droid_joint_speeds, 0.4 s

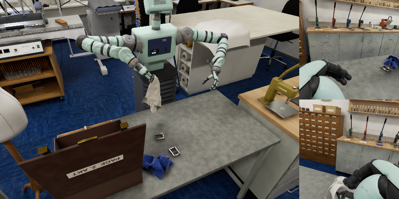R joints 66 101 -57 133 86 -36 91, 435 -212 369, 11 63 -77, 99 -7 9, 0, tips 14 36 102, 17 47 104, 5 46 104. L joints 32 80 -46 121 72 -22 76, 440 195 211, 0 -75 -66, -100 0 0, 65, tips 13 -1 104, 18 -78 105, 3 -78 105. Torso joints 312. Base. Camera 1308 -578 935, -74 30 -61, 38 92 -2

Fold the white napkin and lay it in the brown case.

[0.32, -0.56, 0.10, -0.08, -0.19, -0.59, 0.75, 1.00, 0.000, 0.000, 0.000, 0.000, 0.000, 0.000, 0.000, 0.000, 0.000, -0.21, 0.00, 0.02, -0.17, 1.34, 0.44, -1.50, 0.20, 0.000, 0.000, 0.000, 0.000, 0.000, 0.000, 0.000, 0.000, 0.000, 0.000, 0.000, 0.000, 0.000]
